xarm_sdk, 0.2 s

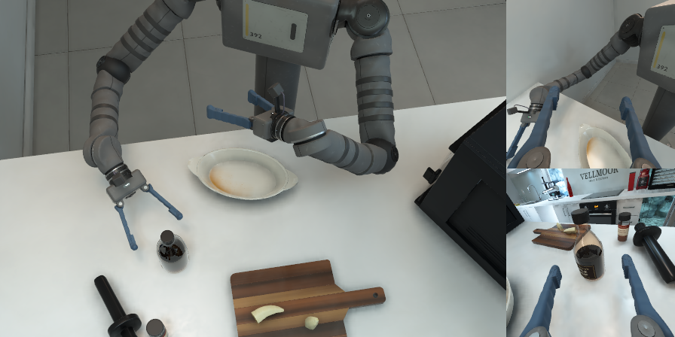R 701 -139 94, 54 76 -37, 82 -58 0, 124. L 405 -24 313, -37 -85 -37, -77 51 -38, 124. Camera 1163 239 1506, -45 -12 -89, -29 96 2
right.set_servo_cartesian([700.6, -139.2, 94.3, -179.8, -68.1, 54.5])
right.set_gripper_position(850)
left.set_servo_cartesian([405.1, -23.5, 313.4, -134.6, -57.9, -163.9])
left.set_gripper_position(850)

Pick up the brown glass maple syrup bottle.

right.set_servo_cartesian([725.0, -103.5, 76.3, -179.5, -68.1, 54.1])
left.set_servo_cartesian([405.3, -23.6, 313.3, -134.5, -57.9, -164.0])
